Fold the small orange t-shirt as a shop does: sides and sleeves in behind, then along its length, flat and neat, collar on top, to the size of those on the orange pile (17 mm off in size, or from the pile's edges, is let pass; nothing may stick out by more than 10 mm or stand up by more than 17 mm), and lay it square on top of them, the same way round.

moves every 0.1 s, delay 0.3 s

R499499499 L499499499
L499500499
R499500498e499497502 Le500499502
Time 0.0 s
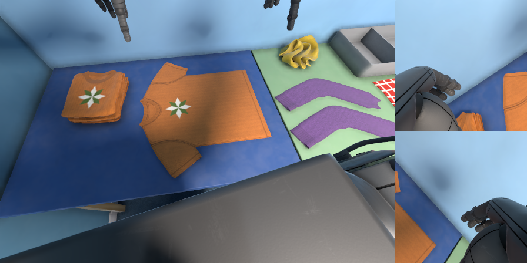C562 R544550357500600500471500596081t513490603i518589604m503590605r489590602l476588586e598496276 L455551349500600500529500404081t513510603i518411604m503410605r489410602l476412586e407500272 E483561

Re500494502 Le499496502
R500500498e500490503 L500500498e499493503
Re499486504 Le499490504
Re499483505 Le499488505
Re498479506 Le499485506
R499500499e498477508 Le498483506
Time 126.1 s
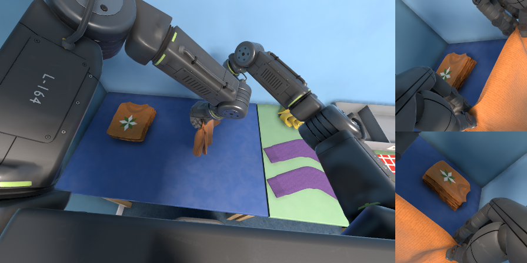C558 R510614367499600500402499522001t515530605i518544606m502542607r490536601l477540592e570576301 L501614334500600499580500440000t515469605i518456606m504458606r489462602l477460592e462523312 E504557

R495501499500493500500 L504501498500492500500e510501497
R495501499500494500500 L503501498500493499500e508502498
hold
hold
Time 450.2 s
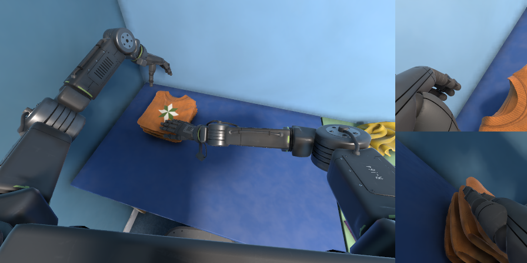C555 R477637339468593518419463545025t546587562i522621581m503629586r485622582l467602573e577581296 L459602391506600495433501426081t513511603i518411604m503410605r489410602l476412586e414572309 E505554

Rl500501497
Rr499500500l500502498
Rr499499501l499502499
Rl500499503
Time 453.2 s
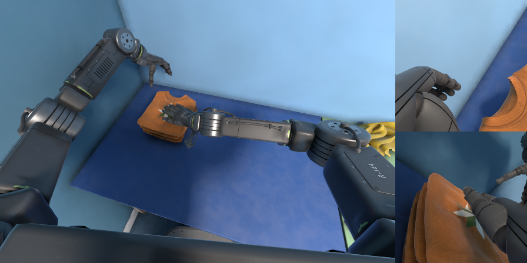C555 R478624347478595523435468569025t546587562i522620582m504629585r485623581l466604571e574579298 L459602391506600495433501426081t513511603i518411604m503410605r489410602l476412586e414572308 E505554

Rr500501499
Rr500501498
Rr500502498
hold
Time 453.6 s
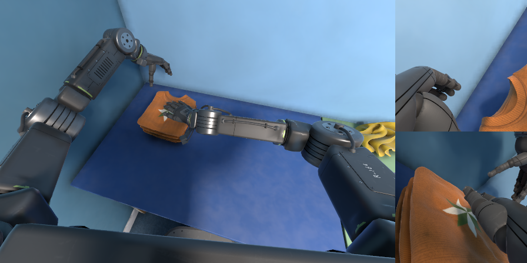C555 R478624350481595524440469574025t546587562i522620582m504629585r485622582l466604571e572580298 L459602391506600495433501426081t513511603i518411604m503410605r489410602l476412586e414572308 E505554

Rr500501498
Rr500501498
hold
Rr500501499
Rr500502498
Rr500501498
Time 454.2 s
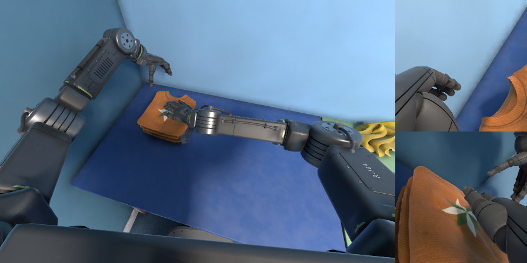C555 R478624350481595524440469574025t546587562i522620582m504629585r485621583l466604571e572580298 L459602391506600495433501426081t513511603i518411604m503410605r489410602l476412586e414572308 E505554

Rr500502498
Rr500501499
Rr500499500
Rr500499501
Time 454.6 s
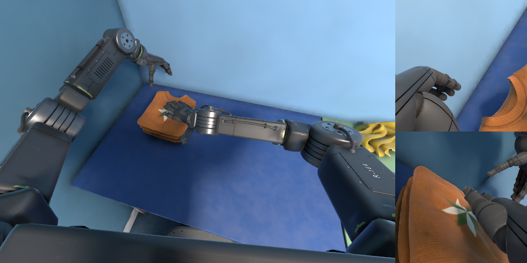C555 R478624350481595524440469574025t546587562i522620582m504629585r485622582l466604571e572580298 L459602391506600495433501426081t513511603i518411604m503410605r489410602l476412586e414572308 E505554

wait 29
R497500502501499501500
R494502505502499502500
R490504509503498503500
R488506511504498503500
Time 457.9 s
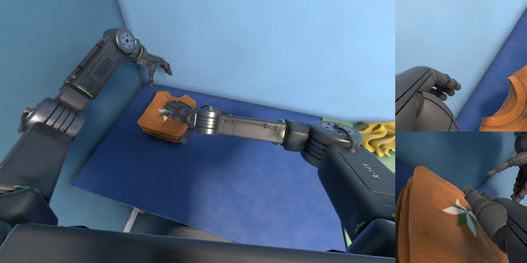C555 R478624350481595524440469574025t546587562i522620582m504629585r485622582l466604571e572580298 L459602391506600495433501426081t513511603i518411604m503410605r489410602l476412586e414572308 E505554

R487508511504498503500
R487509511504498503500
R490511508
R492513506502499502500
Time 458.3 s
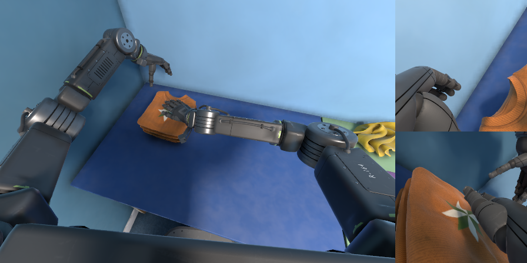C555 R475625353478594526439466572025t546587562i522620582m504629585r485622582l466604571e569582298 L459602391506600495433501425081t513511603i518411604m503410605r489410602l476412586e414572308 E505554

R496515503
R498516501501500501500
R500517500
R501518499
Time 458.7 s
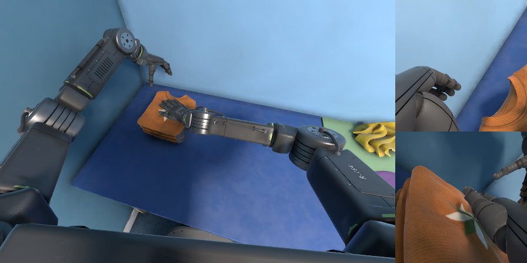C555 R472629356475593529439462570025t546587562i522620582m504629585r485622582l466604571e566585298 L459602391506600495433501426081t513511603i518411604m503410605r489410602l476412586e414572308 E505554

R501517499
R501516499
hold
hold
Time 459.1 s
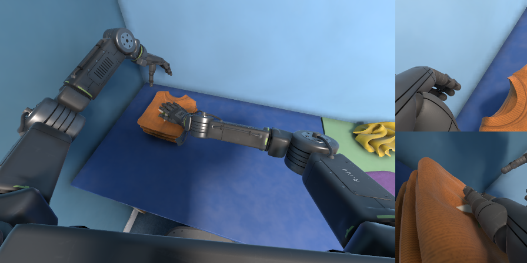C555 R472634356475592529439462569025t546587562i522620582m504629585r485622582l466604571e564589296 L459602391506600495433501426081t513511603i518411604m503410605r489410602l476412586e414572308 E505554

Rr500499501
R500502499
Rr500498502
Rm500498502
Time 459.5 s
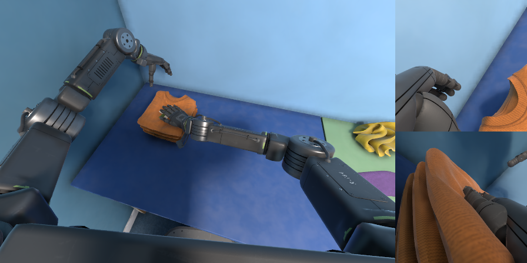C555 R472637357475592530439461569026t546587562i522621581m504630585r485623581l466604570e564591295 L459602391506600495433501426081t513511603i518411604m503410605r489410602l476412586e414572309 E505554

Rt501500501i500499501
Rr501498503l500499500
hold
Ri500498502r501497503l500498501
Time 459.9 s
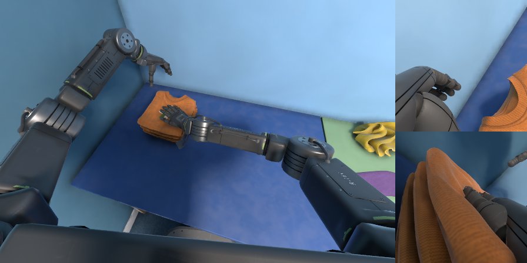C555 R472637357474592530439461569026t547587562i522621581m504629585r485623581l466605570e563591295 L459602391506600495433501426081t513511603i518411604m503410605r489410602l476412586e414572309 E505554

Rm499498502l500498501
Rm499498503l500498502
Rl500497503
Rr500497503
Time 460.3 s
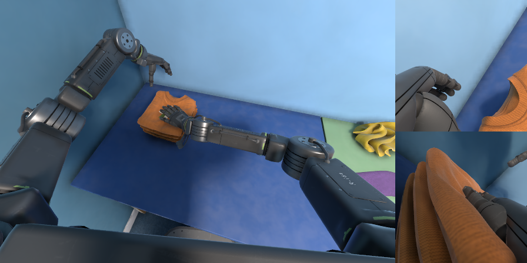C555 R472637357474592530439461569025t547587563i522621581m504629585r485622581l467603571e563591295 L459602391506600495433501426081t513511603i518411604m503410605r489410602l476412586e414572309 E505554

R501497498e500493505
R501492498m500498502
R501487499l500498502
R501483499
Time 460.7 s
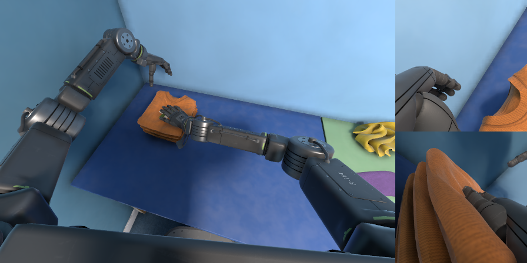C555 R471637357474592530439460569025t547587563i522620581m503629586r485621582l466602572e563591295 L459602391506600495433501426081t513511603i518411604m503410605r489410602l476412586e414572309 E505554

R501480499i500501500l500500501
R501479499i500501499m500501499r500501499l500501500
R503480499m500502498r500502499l500502499
R505482499499500500500i500501498r500502498l500502498
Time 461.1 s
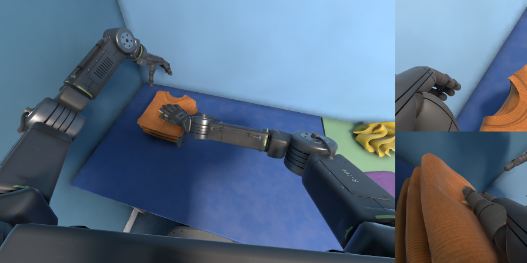C555 R472633356475592529439461569024t547587563i522620582m503627588r485619584l466600574e565587297 L459602391506600495433501426081t513511603i518411604m503410605r489410602l476412586e414572308 E505554

R510483500497501500500i500502498r500501499
R515483500495501500500l500501499
R521483502494501499500
R526484502492502499500i500502498
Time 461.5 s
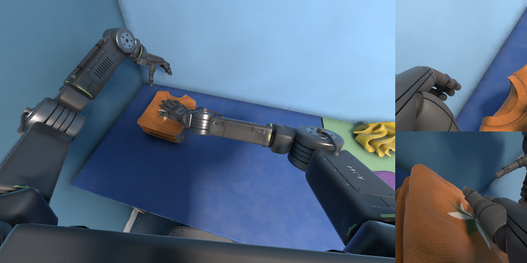C555 R473627356475593529439462570025t547587563i522620583m503629586r485621582l466602572e567584298 L459602391506600495433501426081t513511603i518411604m503410605r489410602l476412586e414572308 E505554

R530484503492502499500
R533486504491502500500e523472503
R534488504491501500500
R534490505491500500500
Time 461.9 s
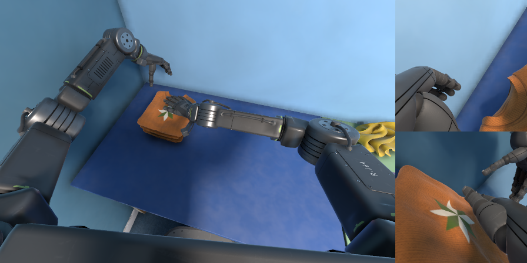C555 R480622357476595522440468574026t547587563i522621581m503629586r485622582l466603572e572578299 L459602391506600495433501426081t513511603i518411604m503410605r489410602l476412586e414572308 E505554

R533492507491500500500
R532494508492499501500
R532496510493498501500
R532496512493497501500
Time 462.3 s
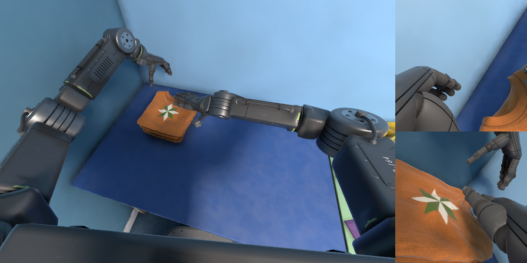C555 R490619359476596513441475577026t547587563i522621581m503629586r485622582l466603572e579570299 L459602391506600495433501426081t513511603i518411604m503410605r489410602l476412586e414572308 E505554

R533497513493496501500
R533496515493496501500
R533496515494496501500
R532496514495495501500
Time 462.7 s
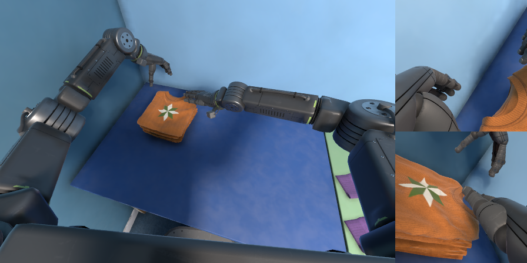C555 R499619362475597505439480577026t547587563i522621581m503629586r485622582l466603572e584563299 L459602391506600495433501426081t513511603i518411604m503410605r489410602l476412586e414572308 E505554

R530497512495495501500
R530498511496494502500
R529499509497494503500
R528500507498494503500
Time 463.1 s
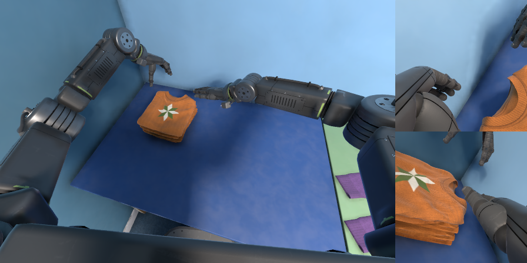C555 R509618366474597498436484575026t547587563i522621581m503629586r485622582l466603572e586562298 L459602391506600495433501425081t513511603i518411604m503410605r489410602l476412586e414572308 E505554

R527501505499494504500
R526503504501494505500
R525506503503494507500
R524507502505493509500e503520491
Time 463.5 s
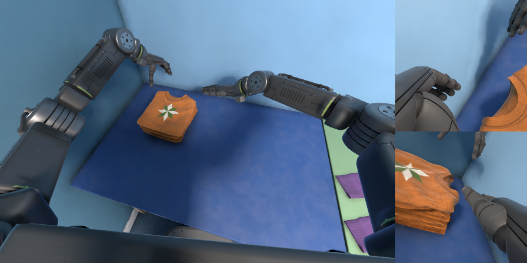C555 R518618369472596494431484571026t547587563i522621581m503629586r485622582l466603572e588566296 L459602391506600495433501426081t513511603i518411604m503410605r489410602l476412586e414572308 E505554

R523508501506493511500
R522509501507493512500
R521510500507493512500
R520511499508493512500
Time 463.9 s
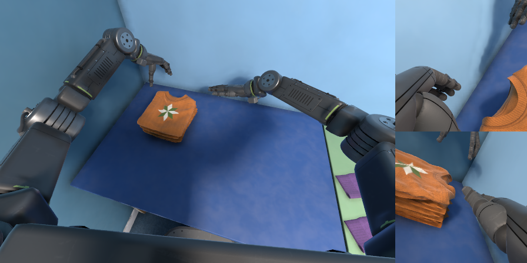C555 R525620370464593495428476565026t547587563i522621581m503629586r485622582l466603572e590572293 L459602391506600495433501426081t513511603i518411604m503410605r489410602l476412586e414572308 E505554

R518511499508493512500
R516511499508493512500
R515510499507494511500
R513509498506494511500
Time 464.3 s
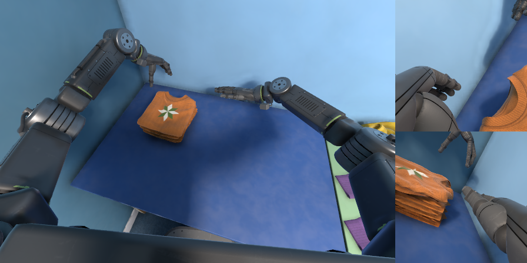C555 R531623371453588499428462558026t547587563i522621581m503629586r485622582l466603572e589580290 L459602391506600495433501426081t513511603i518411604m503410605r489410602l476412586e414572308 E505554

R510507498505496508500
hold
hold
hold
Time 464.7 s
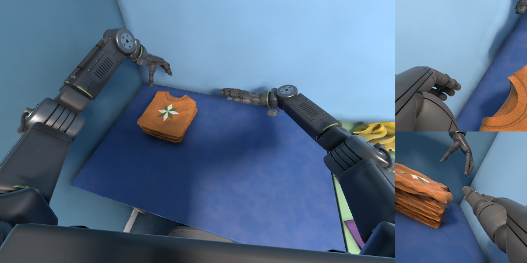C555 R535626371443582501429450550026t547587563i522621581m503629586r485622582l466603572e585585289 L459602391506600495433501426081t513511603i518411604m503410605r489410602l476412586e414572308 E505554

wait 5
R499499498
hold
hold
hold
hold
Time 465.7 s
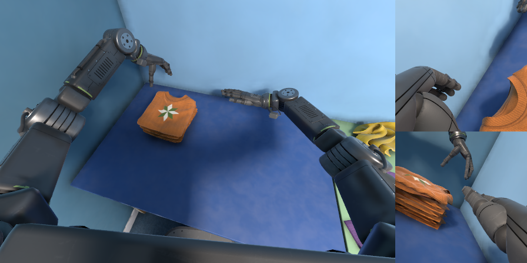C555 R535627370442581502430448549026t547587563i522621581m503629586r485622582l466603572e585585289 L459602391506600495433501426081t513511603i518411604m503410605r489410602l476412586e414572308 E505554

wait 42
B495499500
B483497500
B466495500
B453493500
B446491500
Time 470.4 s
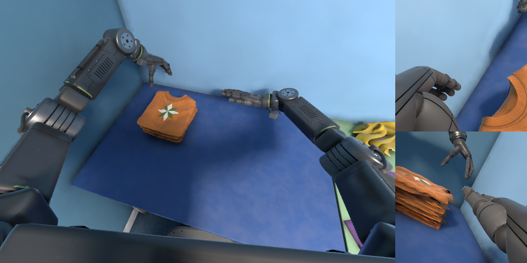C555 R535627370442581501430448549026t547587563i522621581m503629586r485622582l466603572e585585287 L459603390506600495433500425081t513511603i518411604m503410605r489410602l476412586e414572306 E505554

R501497496 B446491500
B454493500
B469495500
B487498500
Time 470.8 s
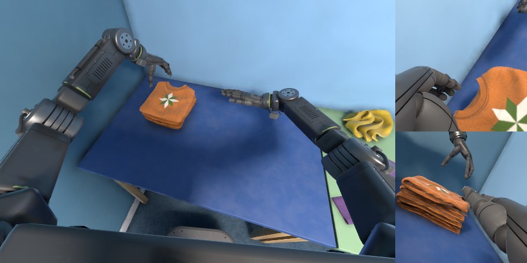C554 R535626370442581502430448548026t547587563i522621581m503629586r485622582l466603572e585585290 L459601391506600496433501426081t513511603i518411604m503410605r489410602l476412586e413572309 E505554

hold
hold
hold
hold
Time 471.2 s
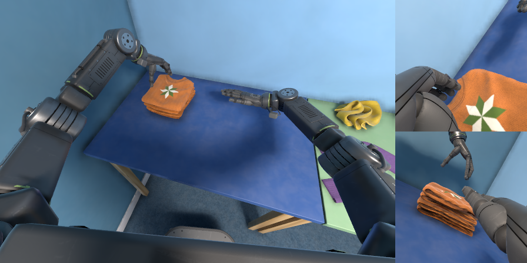C554 R535626371441581502430448549026t547587563i522621581m503629586r485622582l466603572e584585291 L459602392506600495433501425081t513511603i518411604m503410605r489410602l476412586e414572310 E505554

hold
hold
hold
hold
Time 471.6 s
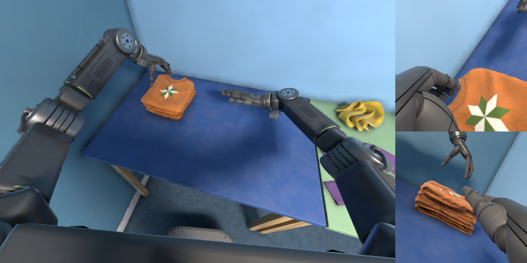C555 R535626370442581502430448549026t547587563i522621581m503629586r485622582l466603572e585585289 L459602391506600496433501426081t513511603i518411604m503410605r489410602l476412586e414572308 E505554

hold
hold
hold
hold
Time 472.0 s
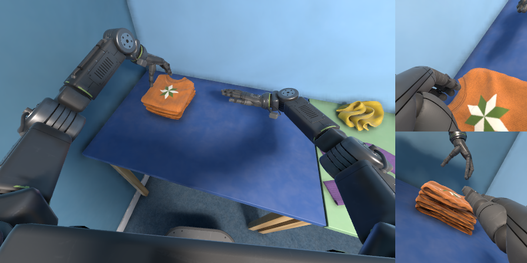C555 R535627370442581502430448549026t547587563i522621581m503629586r485622582l466603572e585585289 L459602391506600495433501426081t513511603i518411604m503410605r489410602l476412586e414572308 E505554

hold
hold
hold
hold
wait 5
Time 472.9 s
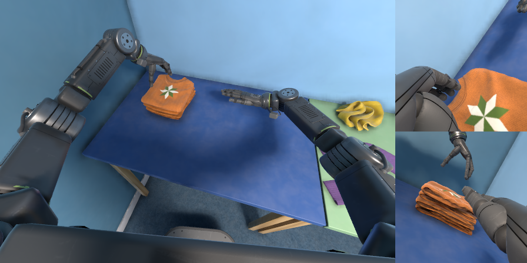C555 R535627370442581502430448549026t547587563i522621581m503629586r485622582l466603572e585585289 L459602391506600495433501426081t513511603i518411604m503410605r489410602l476412586e414572308 E505554

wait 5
R500497499 L500497499
R500491499e497492502 L500492499e503492501
R500483499e497483502 L500483499e503483501
R500473498e498475502 L500473498e502475501
R500465498e500470501 L500465498e502469502
R500465498e500470501 L500465498e502469502
R500467498e499471501 L500467498e503470502
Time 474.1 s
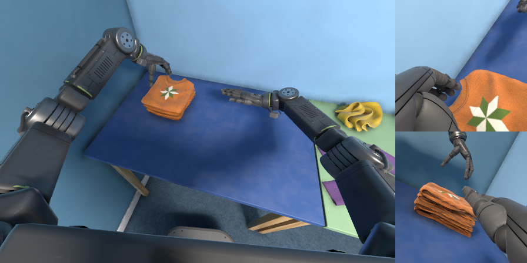C555 R535626370442581502430448549026t547587563i522621581m503629586r485622582l466603572e585585289 L459602391506600495433501426081t513511603i518411604m503410605r489410602l476412586e414572308 E505554

R500470498e497471502 L500470499e503471502
R500470499e497470502 L500471499e503470501
R500470498e496470502 L500471499e503470501
R500471498e496470502 L500471498e503470501
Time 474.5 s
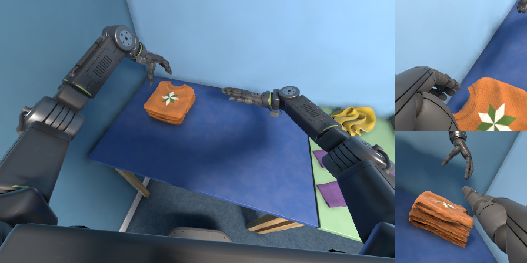C555 R535625370442581502430448549026t547587563i522621581m503629586r485622582l466603572e586585289 L459600391506600495433501425081t513511603i518411604m503410605r489410602l476412586e414571308 E505554

R499474498e494471503 L500474498e503471501
R499482498e493478503 L500481498e503478501
hold
L500496499
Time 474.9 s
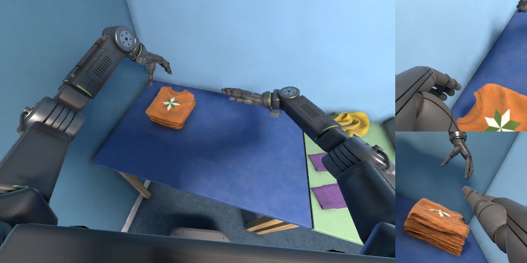C555 R535625370442581502430448549026t547587563i522621581m503629586r485622582l466603572e586585289 L459601391506600495433501425081t513511603i518411604m503410605r489410602l476412586e414572308 E505554

R500498499
hold
hold
hold
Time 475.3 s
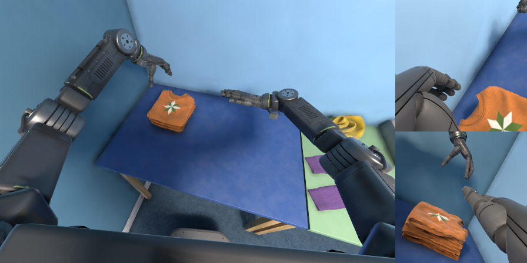C555 R535627370442581502430448549026t547587563i522621581m503629586r485622582l466603572e585586289 L459603391506600495433501426081t513511603i518411604m503410605r489410602l476412586e414572308 E505554

hold
hold
hold
hold
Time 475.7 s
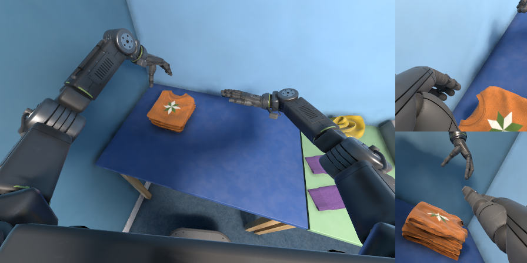C555 R535627370442581502430448549026t547587563i522621581m503629586r485622582l466603572e585586289 L459602391506600495433501426081t513511603i518411604m503410605r489410602l476412586e414572308 E505554

hold
hold
hold
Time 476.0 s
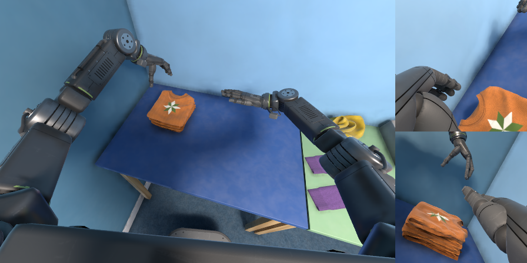C555 R535627370442581502430448549026t547587563i522621581m503629586r485622582l466603572e585586289 L459602391506600495433501426081t513511603i518411604m503410605r489410602l476412586e414572308 E505554

hold
hold
hold
hold
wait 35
done
